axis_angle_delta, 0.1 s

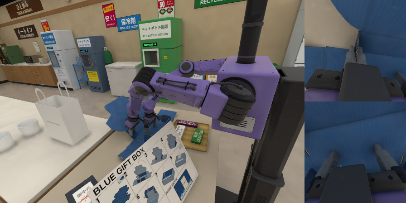R 545 4 15, 0 0 -100, 4 -100 0, 94. L 619 132 56, 26 1 -96, 3 -100 0, 7. Base. Camera 59 687 637, 50 -75 -43, -85 -52 -9

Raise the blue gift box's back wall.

right position: 0.2 -0.2 -0.9; rotation: -0.13 -0.20 -0.97 1.1; gripper: 9.4
left position: -3.6 -0.4 -1.1; rotation: -0.02 0.88 -0.47 1.8; gripper: 0.0
base: 0.0 0.0 0.0
